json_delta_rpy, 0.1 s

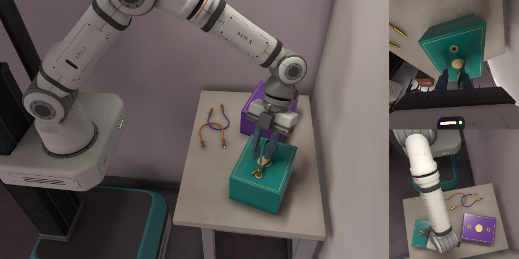R 616 -39 832, -18 -36 -92, 89 -45 0, 28. Camera 575 -630 1498, -15 69 -71, 99 15 -6

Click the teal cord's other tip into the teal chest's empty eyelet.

{"arm": {"position": {"x": 0.8, "y": -0.8, "z": -1.3}, "rotation": {"roll": 0.1, "pitch": 0.2, "yaw": -3.5}}}
